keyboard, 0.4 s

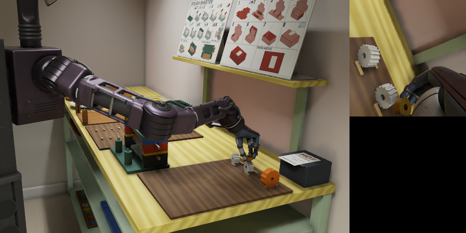R 258 411 1037, 20 95 -24, 77 0 64, 21, tips 13 22 105, 20 56 106, 5 55 105, -8 33 49, -18 34 44. Base. Camera 486, 1 26 97, 100 -3 0

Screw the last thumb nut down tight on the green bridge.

> a71 r31 w47 q18 x14 ring 0 1 -1
